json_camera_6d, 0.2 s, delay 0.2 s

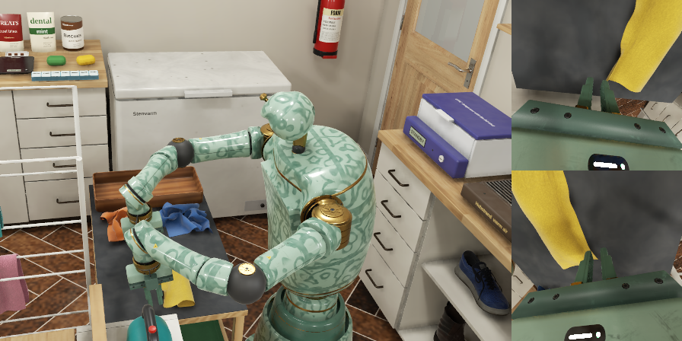R -318 237 1718, 4 84 54, -96 19 -22, 15. L -266 343 1557, 5 84 54, 96 -19 21, 15. Base. Camera 1132, 8 -86 -50
{"right": {"position": [-0.318, 0.237, 1.718], "rotation": [0.289, 0.509, -0.811, -0.957, 0.186, -0.224], "gripper": 0.015}, "left": {"position": [-0.266, 0.343, 1.557], "rotation": [-0.275, -0.508, 0.816, 0.960, -0.187, 0.207], "gripper": 0.015}, "base": [0.000, 0.000, 0.000]}

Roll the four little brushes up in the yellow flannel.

{"right": {"position": [-0.295, 0.226, 1.687], "rotation": [0.287, 0.509, -0.812, -0.958, 0.143, -0.249], "gripper": 0.015}, "left": {"position": [-0.251, 0.331, 1.535], "rotation": [-0.280, -0.531, 0.800, 0.960, -0.146, 0.240], "gripper": 0.015}, "base": [0.000, 0.000, 0.000]}
